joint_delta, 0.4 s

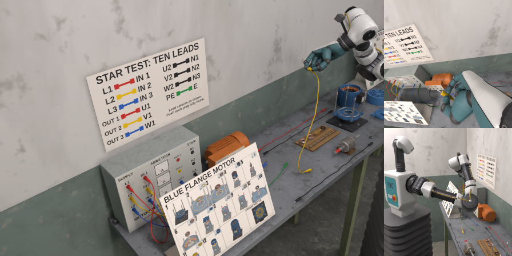R joints 47 62 129 -112 105 -75, 401 -237 475, 44 59 -67, 65 -73 -22, 0, tips 20 36 107, 20 55 109, 7 45 63, -10 43 55, -22 42 50. Torso joints 448. Base. Camera 474 1017 1004, 26 -81 -52, -96 -25 -9

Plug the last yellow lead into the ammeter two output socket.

R386529471465503579501t501518489i502484489m500500500r500499500l501500500 B500500500
